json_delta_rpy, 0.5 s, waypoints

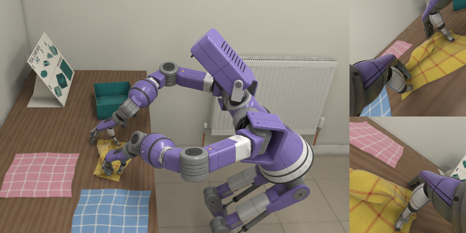R 681 -120 12, 4 -1 -100, 98 -21 4, 96, tips 14 -18 120, 21 104 125, 4 107 126, -13 107 122. L 625 86 19, 7 -2 -100, -95 32 -7, 15, tips 15 -31 125, 21 -62 125, 4 -62 125, -12 -63 122. Base. Camera 551 1277 1051, -11 -84 -54, -99 10 6

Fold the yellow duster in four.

{"right": {"position": {"x": 0.3, "y": 0.1, "z": -1.6}, "rotation": {"roll": -0.1, "pitch": -0.3, "yaw": -0.1}, "thumb": {"thumb_x": 3.6, "thumb_y": 1.2, "thumb_z": 0.4}, "index": {"index_x": 0.0, "index_y": 1.8, "index_z": -0.2}, "middle": {"middle_x": 0.0, "middle_y": 0.2, "middle_z": 0.0}, "ring": {"ring_x": 0.1, "ring_y": 0.0, "ring_z": 0.0}}, "left": {"position": {"x": 4.2, "y": -0.7, "z": -2.7}, "rotation": {"roll": -0.2, "pitch": 0.4, "yaw": 0.0}, "thumb": {"thumb_x": 0.1, "thumb_y": 0.3, "thumb_z": 0.1}, "index": {"index_x": 0.0, "index_y": -0.2, "index_z": 0.1}, "middle": {"middle_x": 0.0, "middle_y": -0.1, "middle_z": 0.0}, "ring": {"ring_x": 0.0, "ring_y": 0.1, "ring_z": 0.0}}, "base": {"forward": 0.0, "left": -0.1, "turn_left": 0.0}}
